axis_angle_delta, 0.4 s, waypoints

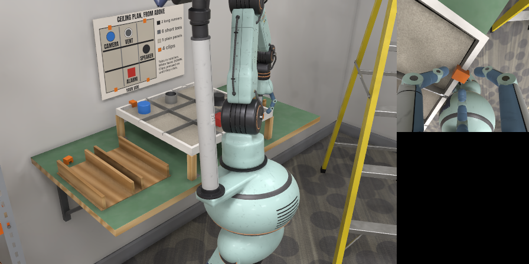R 148 -316 157, -2 0 -100, -100 -3 2, 54, tips 0 -39 146, 30 16 146, -29 15 146. Base. Camera -815 957 891, 64 -61 -47, -69 -73 0

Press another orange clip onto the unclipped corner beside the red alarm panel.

position: 1.7 2.5 3.8; rotation: 0.00 0.01 1.00 3.9; gripper: 5.4; thumb: 0.0 0.3 0.1; index: 0.1 0.2 0.1; middle: -0.2 0.3 0.0
base: 0.0 0.0 0.0
